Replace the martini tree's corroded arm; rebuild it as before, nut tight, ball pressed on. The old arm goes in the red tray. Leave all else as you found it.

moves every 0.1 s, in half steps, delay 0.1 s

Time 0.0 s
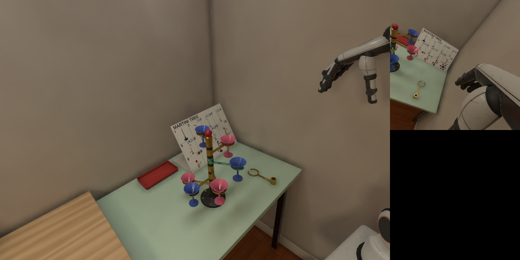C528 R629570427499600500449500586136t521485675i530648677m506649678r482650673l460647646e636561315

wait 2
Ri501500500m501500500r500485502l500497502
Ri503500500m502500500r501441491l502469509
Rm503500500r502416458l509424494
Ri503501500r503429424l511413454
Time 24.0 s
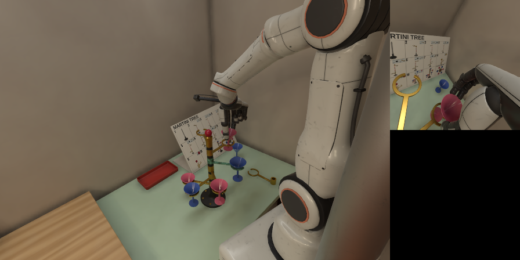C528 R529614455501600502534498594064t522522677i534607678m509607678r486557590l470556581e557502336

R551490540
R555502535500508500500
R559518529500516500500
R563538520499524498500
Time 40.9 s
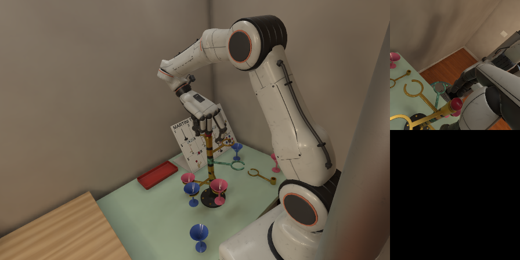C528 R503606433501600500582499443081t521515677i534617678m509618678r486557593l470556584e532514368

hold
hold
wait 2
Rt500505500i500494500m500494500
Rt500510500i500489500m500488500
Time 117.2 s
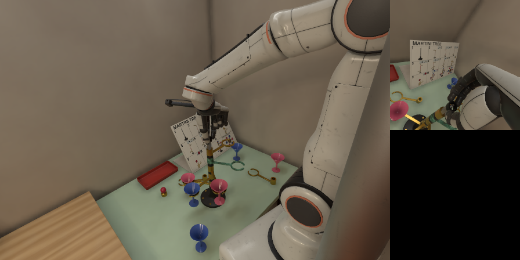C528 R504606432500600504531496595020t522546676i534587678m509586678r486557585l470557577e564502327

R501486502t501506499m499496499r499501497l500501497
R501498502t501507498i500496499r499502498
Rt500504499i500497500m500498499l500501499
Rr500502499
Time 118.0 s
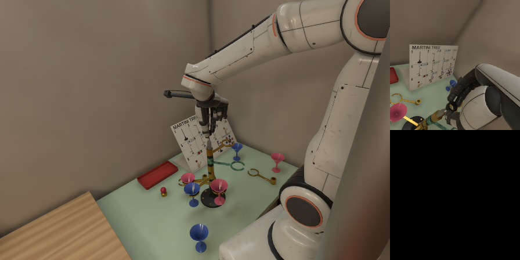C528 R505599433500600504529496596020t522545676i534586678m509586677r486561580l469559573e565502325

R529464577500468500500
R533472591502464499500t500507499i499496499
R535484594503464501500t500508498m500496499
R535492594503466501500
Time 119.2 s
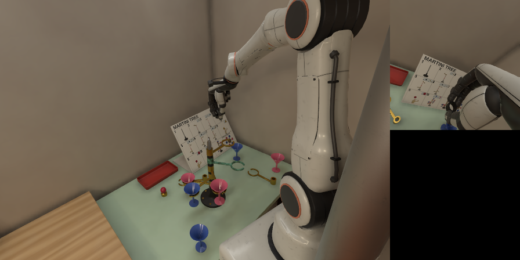C528 R518604477499600504459496591019t522545676i533585678m509585678r486561580l469559573e555504352

R505588511502470504500
R505588511502470504500
R506594513503468501500
R504600513503466501500
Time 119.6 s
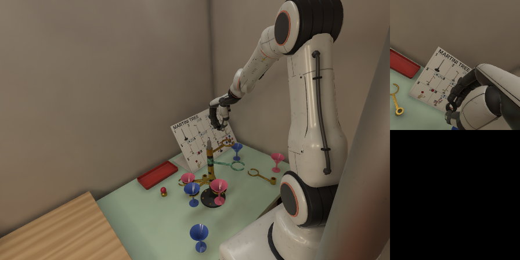C528 R519623480497600505439495579019t522545676i533585678m509585678r486561580l469559573e555509366

R504606513501464502500
R504606513501462502500
R504606513502462504500
R506606513504464503500
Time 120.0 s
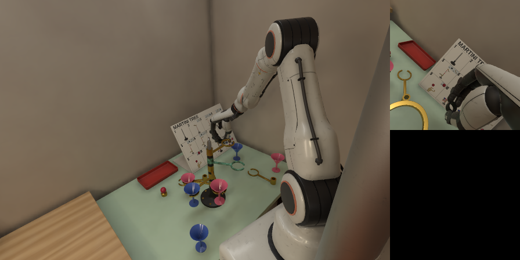C528 R520645484497600505419494559019t522545676i533585678m509585678r486561580l469559573e556519385

R506608513503464501500
R504606513501464502500
R504602512501468502500
R504596507503474501500
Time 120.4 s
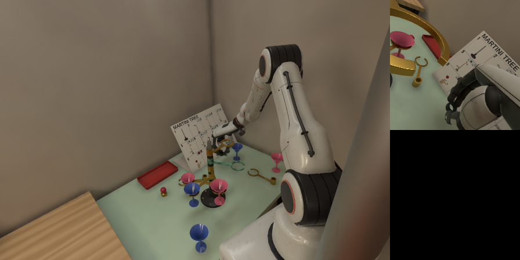C528 R521668488495600505406493535019t522545676i533585678m509585678r486561580l469559573e558536402

R502582504503484501500
R500568500501494502500
R499544498
R499524498
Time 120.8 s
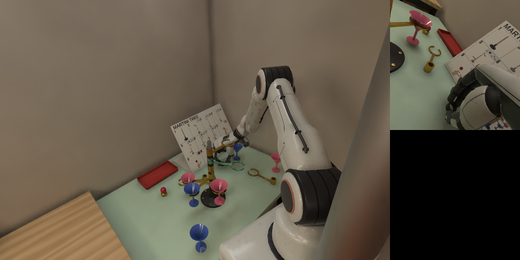C528 R522687490493600504403493522019t522545676i533585678m509585678r486561580l469559573e559552412

R501510497
hold
hold
Rt500507498i500496499
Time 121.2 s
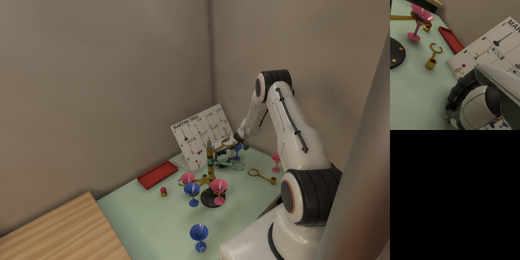C528 R522689490493600505403493522018t522546676i533586678m509585678r486561580l469559573e559554413

Rt500503499i500498499m500498499
Rt500499500i500501500m500501500
Rm500501500
Rt500498500i499502500m500502500
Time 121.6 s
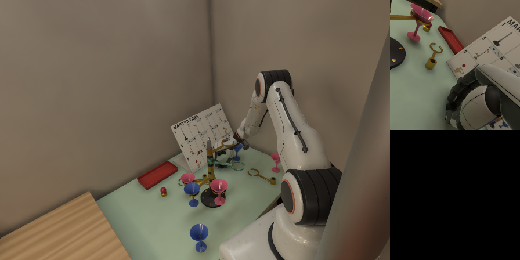C528 R522690490494600505403493522020t522546676i534587678m509586679r486561580l469559573e559554413

Rt500497501i500502500m500502500
Rt500494501i500504500m500505500r500500501l500500501
Rt499487501i500510500m500512499r500498506l500500504
Rt499485501i500508500m500510499r500498505l501497507
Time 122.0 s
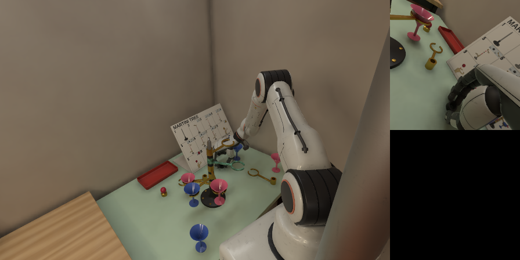C528 R522690490494600505403493522024t522545676i534591678m509590679r486561580l469559573e559554413

Rt499484501i500505500m500505500r500497509l501498504
R502504495t499485501r500498507l501497506
R502486495t499487501r500499507l501498505
R499458494500498500500r500500503
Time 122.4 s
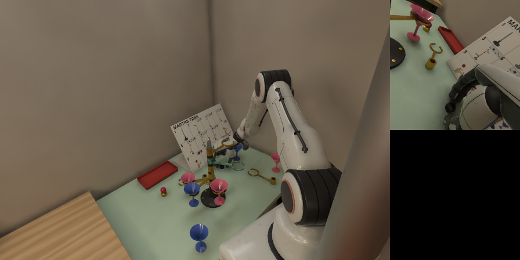C528 R522689490494600505403493522044t521533676i534598678m509598678r486557591l469556581e559554413

R491424487500494500500t500501501r500500502l501500503
R480404477499488498500t501508500
R472398467499484498500t501509500
R468400462498480496500
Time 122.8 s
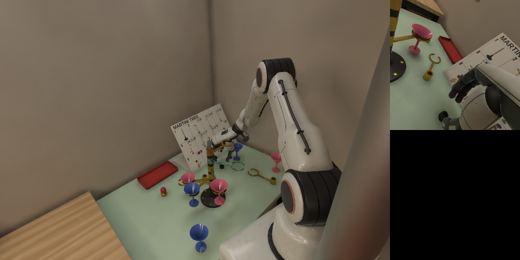C528 R519673486494600505402493516045t521531677i534598678m509598678r486557593l470555584e558544408

R467400460498478496500
R465398461496480496500
R467400460496480496500
R465400461496478496500
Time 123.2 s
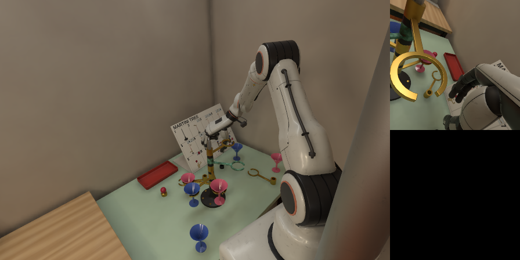C528 R512652478496600504400496501041t522535677i534598678m509598678r486557593l470556585e555531398

R467402460496480496500
R469402460496480497500
R472402452496480497500
R474406444496478496500
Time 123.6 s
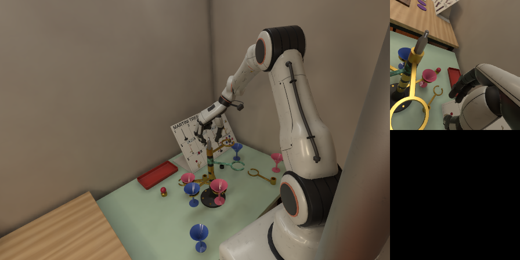C528 R506631469498600504401499486041t521535677i534598678m509598678r486557593l470556585e552521387

R481410434496478496500
R488416426496478496500
R498424419496480496500
R503432411496480496500
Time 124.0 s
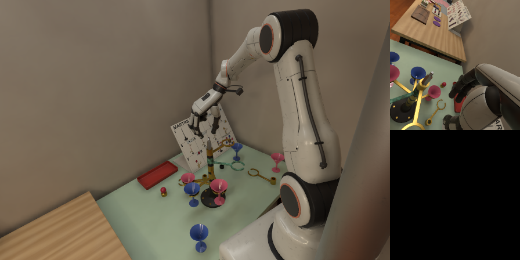C528 R503613455501600504405502470041t521535677i534598678m509598678r486557593l470556585e551513375

R505440411496480496500
R506448417496482496500
R506470435496486497500
R504498454496490497500
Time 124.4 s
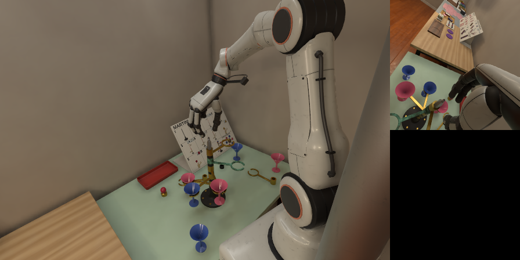C528 R504601437503600504410504457041t521535677i534598678m509598678r486557593l470556585e553506359

R502534472
R501564488
R503576496497498499500
R501576497
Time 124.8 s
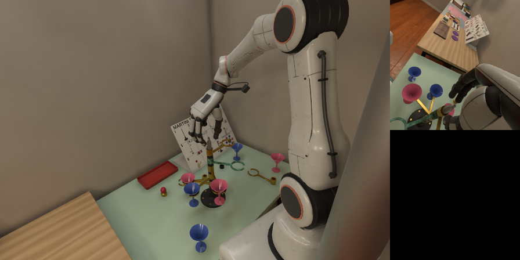C528 R504610433504600503411505454041t521535677i534598678m509598678r486557593l470556585e552506357

R501560497
R502540499
R502520499
hold
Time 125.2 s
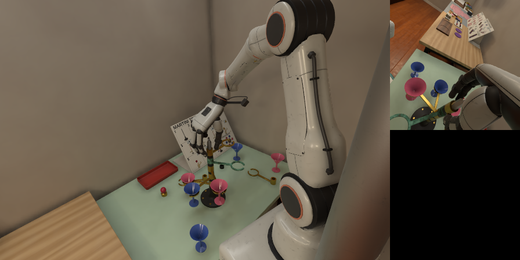C528 R504622433504600502411505454041t521535677i534598678m509598678r486557593l470556585e551508363

hold
hold
Rt500501500i500498500m500498500
Rt500507500i500492500m500492500
Rt500512500i500487500m500487500
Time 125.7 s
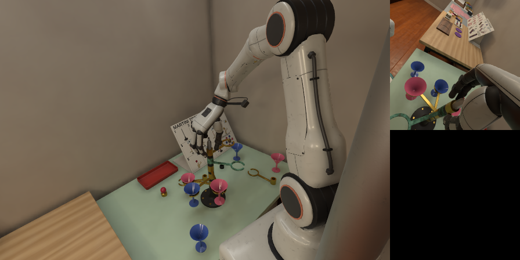C528 R504623433504600502411505454041t521535677i534597678m509597678r486557593l470556585e551508363

Rt500512500i500487500m500487500
Rt500510500i500494500m500498500
Rt500502499i499497499m500497498
Rt501511496i498494497m499493496r500500497l500500498
